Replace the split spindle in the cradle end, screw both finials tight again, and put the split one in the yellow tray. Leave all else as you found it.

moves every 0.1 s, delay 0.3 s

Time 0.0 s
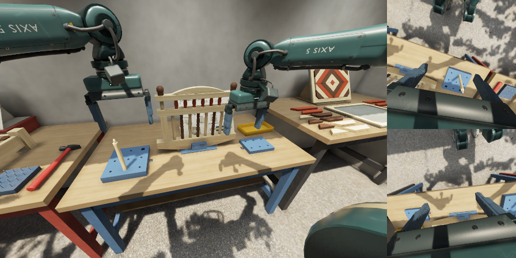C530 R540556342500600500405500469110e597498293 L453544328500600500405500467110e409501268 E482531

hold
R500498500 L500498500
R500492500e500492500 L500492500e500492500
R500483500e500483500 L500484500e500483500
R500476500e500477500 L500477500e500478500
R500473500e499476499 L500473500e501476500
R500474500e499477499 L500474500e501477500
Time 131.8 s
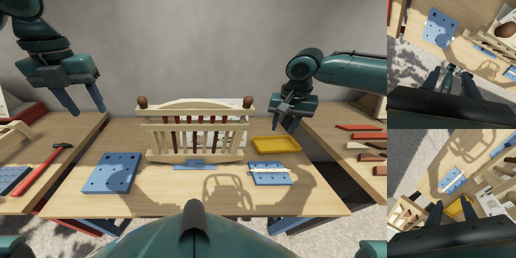C541 R581583333523597500409522534042e618525278 L430549319499600501596500528052e378520272 E500542

R511552496483450493500e495513509
R507553498482452493500
R503554499482454494500
R502554499481456494500
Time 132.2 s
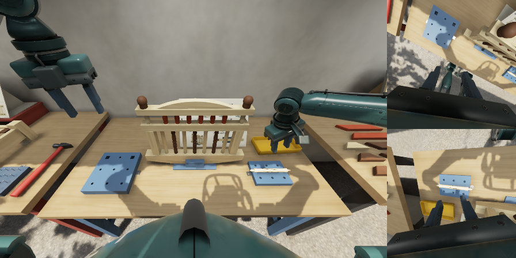C541 R586602331532595499411530466042e619531279 L430549319499600500596500529052e378520272 E500542

R501552500481458494500
R501548501482462495500e483525516
R500536500487472497500e488521510
R500522500492483498500e493514505
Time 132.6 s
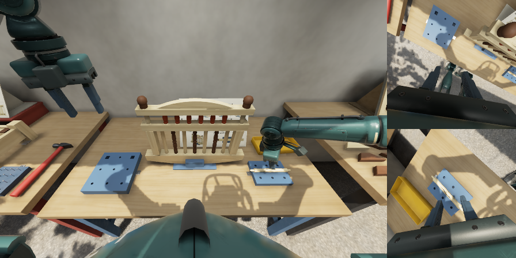C541 R588627330543590499463516408042e611540288 L430549319499600500596500529052e378520272 E500542

R500509500496492499500e496506503
R500502500499497500500
hold
hold
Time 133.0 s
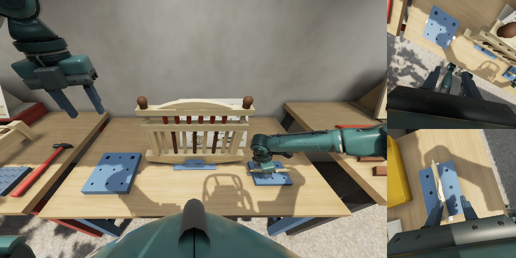C541 R589641330547588499499500400042e608547292 L430549319499600500596501529052e378520272 E500542

hold
B504495500
B510487500
B516479500
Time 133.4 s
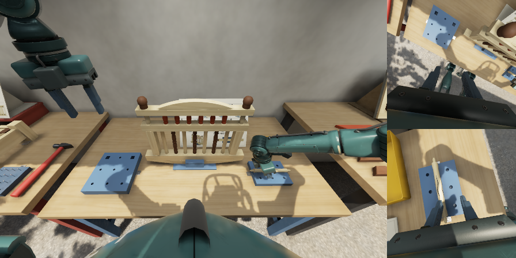C541 R589641330547588500500500400042e608547291 L430549319499600500596500529052e378520272 E500542

R501502501 B518477500
B515480500
B508489500
hold
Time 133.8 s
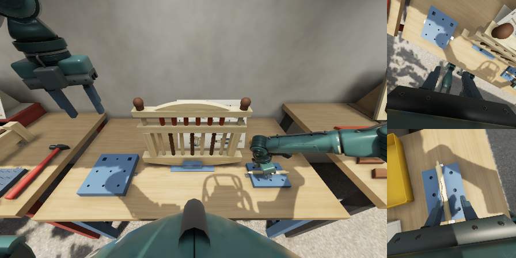C541 R589641330547588500500500400042e608547291 L430549319500600500596500529052e378520272 E500542

hold
hold
hold
hold
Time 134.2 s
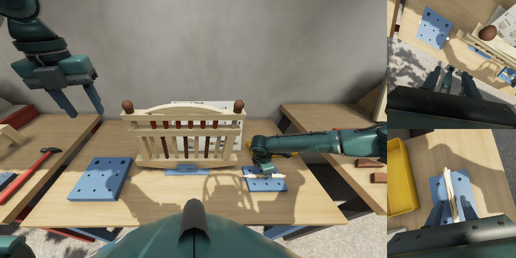C541 R589641330547588500500500400042e608547291 L430549319499600500596501529052e378520272 E500542

hold
hold
R500504501
R500508502
R500514502
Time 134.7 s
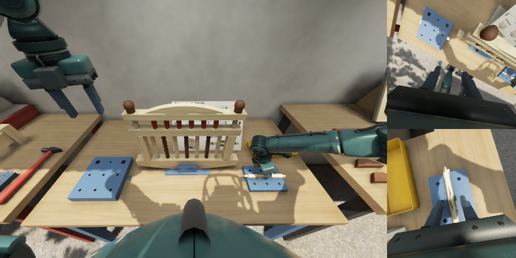C541 R589641330547588500500500400042e608547291 L430549319499600500596500529052e378520272 E500542

R500518502
R500519501
R500518500
R500514500
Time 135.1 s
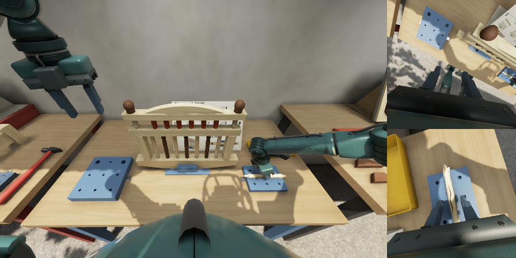C541 R589645331547588500500500400042e607549292 L430549319499600500596500529052e378520272 E500542

R500510501
hold
R500501500
hold
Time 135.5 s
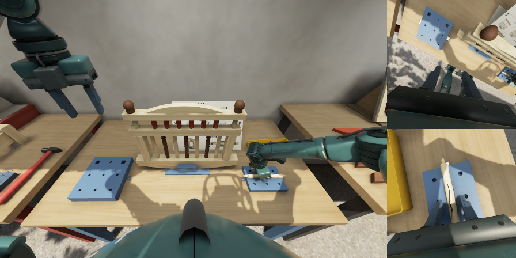C541 R589652331547588500500500400042e604554293 L430549319499600500596500529052e378520272 E500542

R500500500500500500460
R500500500500500500460
R500500500500500500464
hold
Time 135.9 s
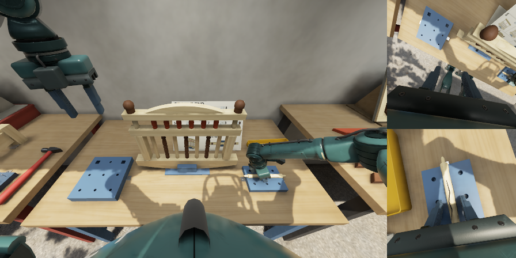C541 R589653331547588500500500400037e604554293 L430549319499600500596500529052e378520272 E500542

hold
hold
hold
hold
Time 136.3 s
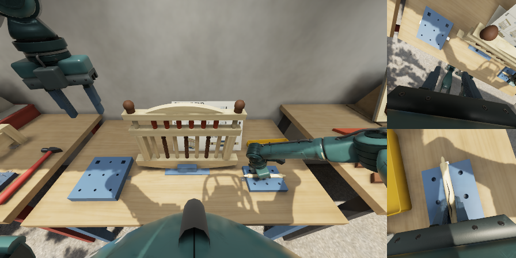C541 R589653331547588500500500400018e604554293 L430549319499600500596500529052e378520272 E500542

R500495500
R500490501
R502481506501500500500
R503474513502500500500
R506469526504499500500e503482501
R509468535506498500500e501481502
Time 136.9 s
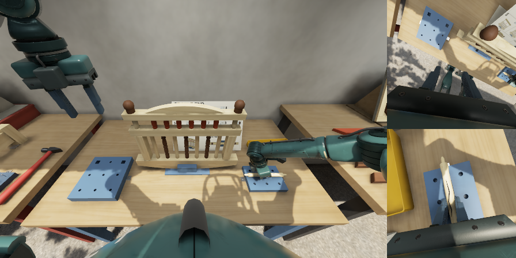C541 R589649332547588500500501400018e605552293 L430549319499600500596500529052e378520272 E500542

R514474539507498500500
R519483540508498500500
R526499539509497500500
R530511538509497501500
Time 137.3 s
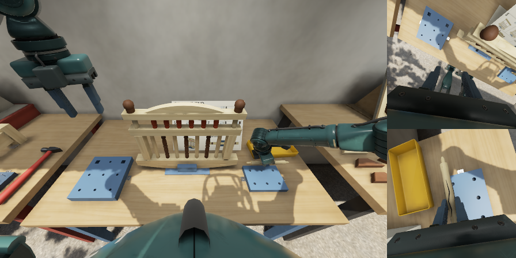C541 R593636345547588508502508400018e606545293 L430549319499600500596500529052e378520272 E500542

R531517536508497501500
R528516534507497500500
R523513532506498500500
R518510530504499500500
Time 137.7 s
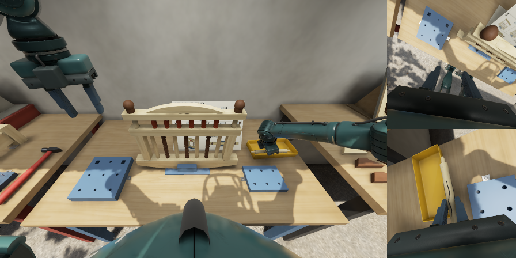C541 R605638361546587520505520402018e605548293 L430549319499600500596500529052e378520272 E500542

R513507525
R509505519502500500500
R505503511
R502502505
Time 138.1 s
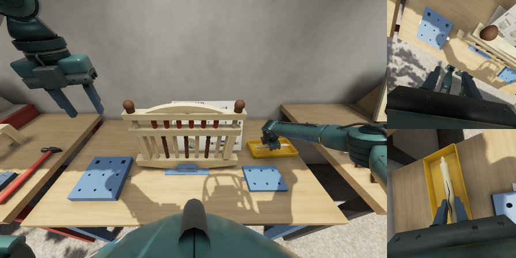C541 R613642373545585525507525403018e599555297 L430549319499600500596500529052e378520272 E500542

R500501502500499500500
hold
hold
hold
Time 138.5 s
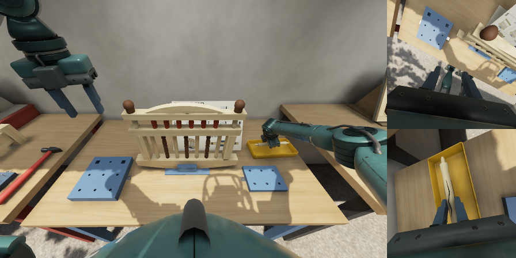C541 R615643376545585527508526404018e596557298 L430549319499600500596500529052e378520272 E500542

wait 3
R503503499500501500500
R505506498
R506512498500501500500
R506516498
R504519499500501500500
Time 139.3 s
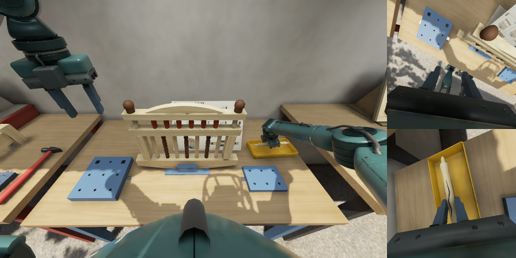C541 R616644376545585526507526404018e596558298 L430549319499600500596500529052e378520272 E500542

R501518500
R499515500
R499511500
R500507500
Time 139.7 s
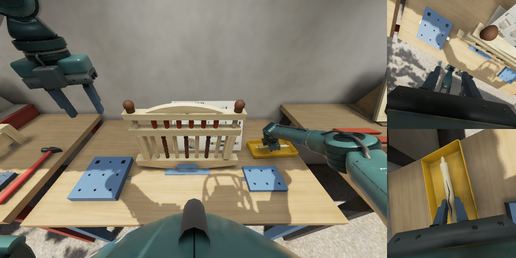C541 R617651375546585526506526404018e592564298 L430549319499600500596500529052e378520272 E500542

hold
hold
R500500500500500500513
hold
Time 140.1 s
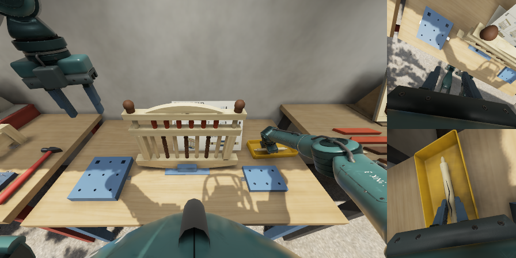C541 R617655375546585526506526404018e589567298 L430549319499600500596500529052e378520272 E500542

hold
hold
hold
hold
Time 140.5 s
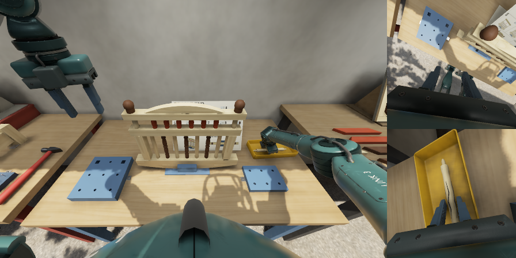C541 R617655375546585526506526404030e589567298 L430549319499600500596500529052e378520272 E500542

R500494500e503492501
R500487500e509485501
R501476500
R501468497500500500521
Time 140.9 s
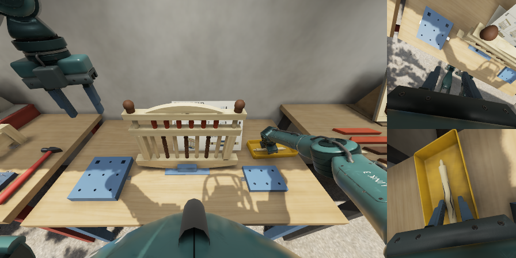C541 R617655375546585526506526404031e589566298 L430549319499600500596500529052e378520272 E500542

R503461491
R504459484
R506457476
R507456470e537465472
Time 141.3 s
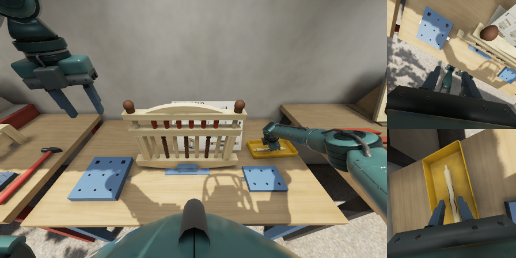C541 R617644375546585526506526404036e599555296 L430549319499600500596500529052e378520272 E500542

R507459470e532470471
R506465474e525478473
R504477483e515487481
R503488492e507494491
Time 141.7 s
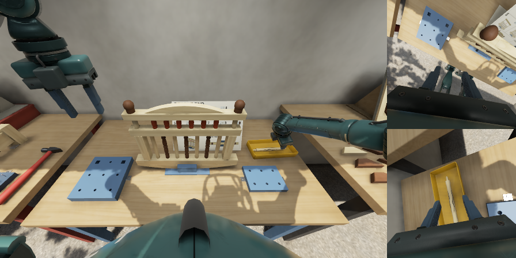C541 R620626364546585526506527404052e614541286 L430549319499600500596500529052e378520272 E500542

Re502498497
R500499499
hold
R500500500
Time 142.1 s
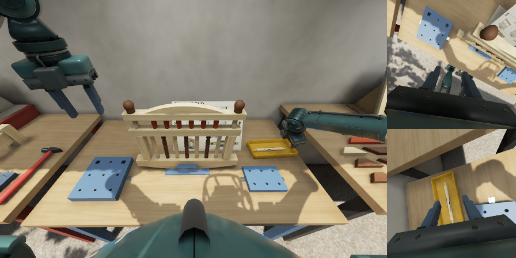C541 R621618358545585526506526404052e619538280 L430549319499600500596500529052e378520272 E500542

hold
hold
hold
hold
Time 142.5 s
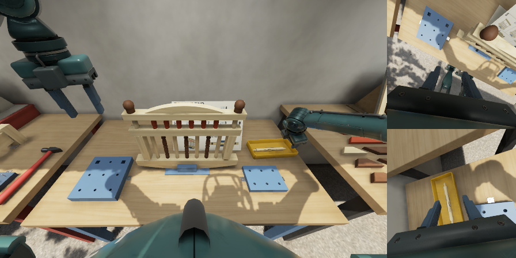C541 R621618358546585526506526404052e619538280 L430549319499600500596500529052e378520272 E500542

hold
hold
hold
hold
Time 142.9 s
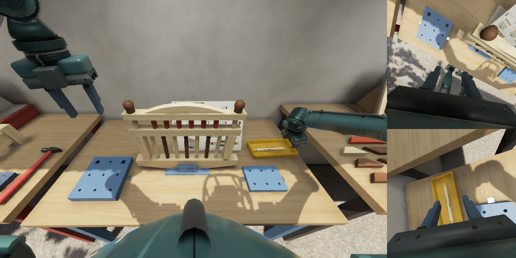C541 R621618358545585526506526404052e619538280 L430549319499600500596500529052e378520272 E500542

hold
hold
hold
hold
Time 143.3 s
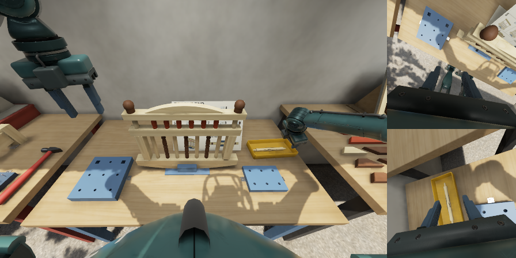C541 R621618358545585526506526404052e619538280 L430549319499600500596500529052e378520272 E500542

done
